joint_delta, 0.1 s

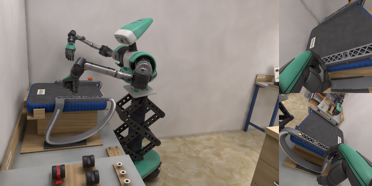R joints 90 73 -56 85 120 -99 -60, 470 -369 420, -1 0 -100, 16 99 0, 56, tips 15 12 124, 21 82 125, 4 82 125, -13 83 121, -28 84 110. L joints 88 71 -70 97 113 -72 -45, 512 277 323, 0 0 -100, -38 93 0, 3, tips 18 -33 107, 18 -57 108, 7 -43 71, -10 -40 62, -22 -39 56. Torso joints 203. Base. Camera 612 1533 739, -37 -88 -30, -93 35 10

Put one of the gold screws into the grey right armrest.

R500500500500501500500501t500500500m500500500r500500500l500500500 L513404494419453514541499t500500499i500502500m500500501r500500500l500500500 B500500500
